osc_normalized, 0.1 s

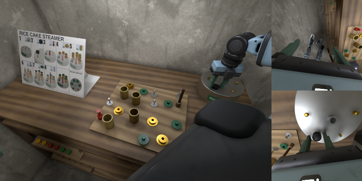R 318 -636 106, 0 0 -100, -67 -74 0, 40. L 376 163 291, 0 0 -100, 27 -96 0, 110. Base. Head -36 45. Camera 170 -48 536, 57 -42 -71, -59 -81 0

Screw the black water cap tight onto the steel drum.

[0.000, 0.000, 0.000, 0.000, -0.001, 0.344, 0.26, 0.000, 0.000, 0.000, 0.000, 0.000, 0.000, -1.00, 0.000, 0.000, 0.000, 0.000, 0.000]
